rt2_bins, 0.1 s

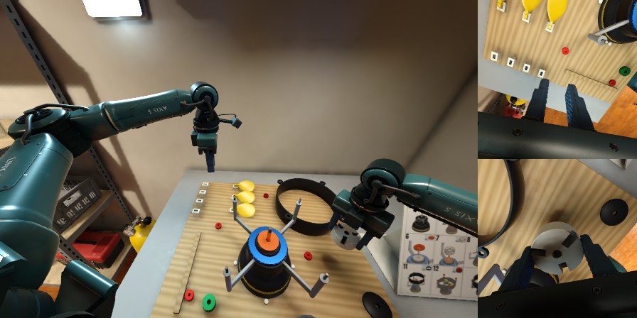R 462 -155 163, 0 0 -100, -52 -85 0, 63. L 470 261 292, -1 0 -100, -90 -44 0, 24. Base. Camera 113 31 581, 79 30 -54, 35 -94 0

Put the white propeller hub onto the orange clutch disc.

0 121 143 141 128 128 132 133 128 128 128 128 128 128 199 128 128 128
